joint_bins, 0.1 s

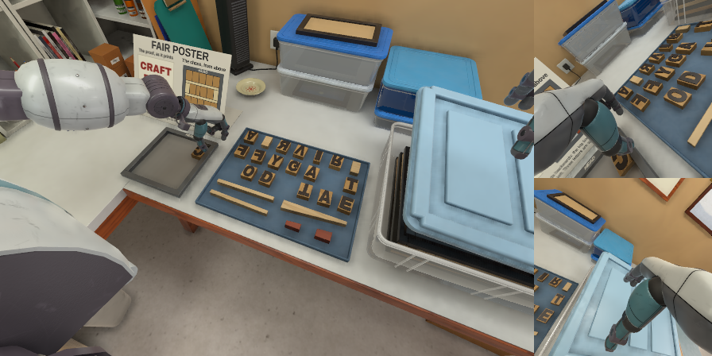R joints 92 49 -54 124 58 -99 60, 651 -168 1198, 0 0 -100, 100 0 0, 119, tips 21 -14 152, 30 130 154, 6 130 155. L joints 63 84 -69 107 68 -32 16, 602 498 866, -1 0 -100, -96 26 1, 37, tips 21 -19 153, 21 -98 155, 8 -54 93. Torso joints 504. Camera 164 37 1465, 52 30 -80, 50 -87 0

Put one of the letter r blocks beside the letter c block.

128 128 128 128 128 128 128 255 128 128 128 128 128 128 128 128 128 133 122 127 123 153 124 87 78 128 128 128 128 128 128 128 128 128 128
